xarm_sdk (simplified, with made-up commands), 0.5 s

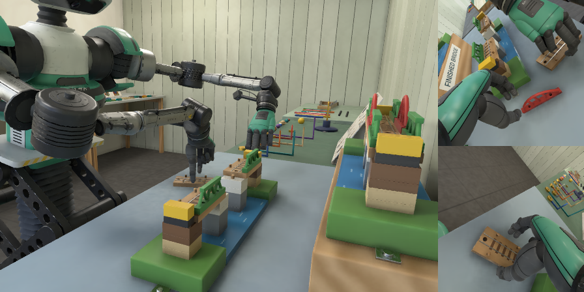R 354 194 33, 0 0 -100, -35 94 0, 67, tips 15 6 124, 24 87 125, 7 88 125, -10 40 66, -21 39 59. L 501 303 82, 1 1 -100, -6 100 1, 26, tips 15 -27 125, 24 -67 126, 6 -67 125, -10 -40 66, -21 -39 60. Base. Camera 770 -601 331, -38 89 -23, 92 40 2
right.set_servo_cartesian([354.4, 194.1, 33.3, 179.8, 0.0, -159.8])
right.set_gripper_position(597)
right.move_thumb(15.2, 5.5, 124.3)
right.move_index(23.6, 87.5, 125.0)
right.move_middle(6.6, 88.5, 125.4)
right.move_ring(-9.6, 40.2, 65.9)
right.move_little(-21.4, 38.8, 59.1)
left.set_servo_cartesian([501.0, 303.3, 82.0, 179.4, 0.3, -176.5])
left.set_gripper_position(228)
left.move_thumb(15.3, -26.6, 124.7)
left.move_index(24.1, -67.4, 125.6)
left.move_middle(6.4, -67.3, 125.4)
left.move_ring(-9.9, -40.1, 66.2)
left.move_little(-21.0, -39.0, 59.7)
base.move(0.0, 0.0, 0.0)

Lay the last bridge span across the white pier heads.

right.set_servo_cartesian([354.5, 194.4, 16.1, 179.7, 0.1, -159.9])
right.set_gripper_position(446)
right.move_thumb(14.6, 14.0, 124.3)
right.move_index(23.6, 78.9, 125.0)
right.move_middle(6.6, 79.6, 125.1)
right.move_ring(-9.6, 40.2, 66.4)
right.move_little(-21.4, 38.8, 60.1)
left.set_servo_cartesian([501.1, 303.0, 82.2, 179.4, 0.4, -176.5])
left.move_thumb(15.2, -26.7, 124.8)
left.move_index(24.1, -67.5, 125.6)
left.move_ring(-9.9, -40.9, 66.1)
left.move_little(-20.7, -39.1, 59.8)
base.move(0.1, 0.1, 0.0)
